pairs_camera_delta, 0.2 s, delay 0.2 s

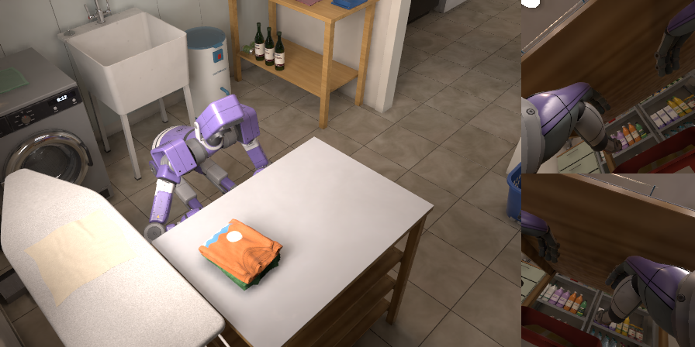R 25 194 1902, 85 50 -15, 18 -55 -82, 55, tips 15 12 125, 21 81 125, 4 81 125, -13 82 122. L 136 120 1979, 63 70 -33, -19 55 82, 62, tips 15 -8 124, 21 -85 125, 4 -85 125, -13 -86 122. Base. Camera 2102, -3 -74 -67

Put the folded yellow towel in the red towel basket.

R: position x=-42 y=-30 z=+17 rotation rx=-6.3 ry=+4.1 rz=-4.0 thumb thumb_x=+0 thumb_y=+0 thumb_z=+0 index index_x=+0 index_y=+0 index_z=+0 middle middle_x=+0 middle_y=+1 middle_z=+0 | L: position x=-43 y=-30 z=+17 rotation rx=-6.2 ry=+4.1 rz=-4.2 grip=+1 thumb thumb_x=+0 thumb_y=+0 thumb_z=+0 index index_x=+0 index_y=+0 index_z=+0 middle middle_x=+0 middle_y=+0 middle_z=+0 ring ring_x=+0 ring_y=+0 ring_z=+0 | base forward=+0 left=+0 turn_left=+0.0
